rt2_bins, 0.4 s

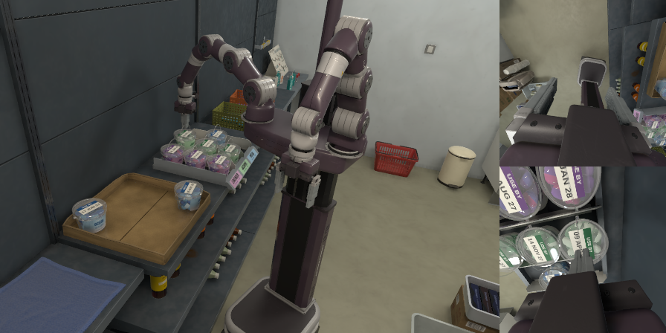R 2 -665 164, 0 1 -100, 35 -94 0, 3. L 398 197 342, 0 0 -100, 0 -100 0, 94. Base. Camera 1187 591 905, -71 -50 -49, -61 79 9

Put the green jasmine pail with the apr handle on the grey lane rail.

0 128 126 117 128 128 130 255 128 128 128 128 128 128 0 128 128 128
